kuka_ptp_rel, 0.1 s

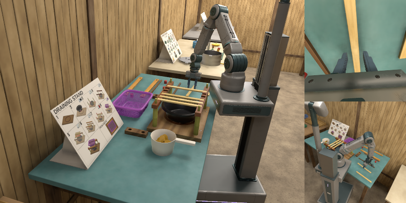R joints 75 43 16 127 -8 19 -122, 261 -305 29, 7 17 -98, -92 38 0, 38. Torso joints 532. Base. Camera 552 1534 771, 0 -90 -43, -100 -2 4

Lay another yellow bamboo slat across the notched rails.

PTP_REL {A1 -0.17, A2 0.61, A3 -0.22, A4 -0.14, A5 -0.17, A6 -0.49, A7 0.07}
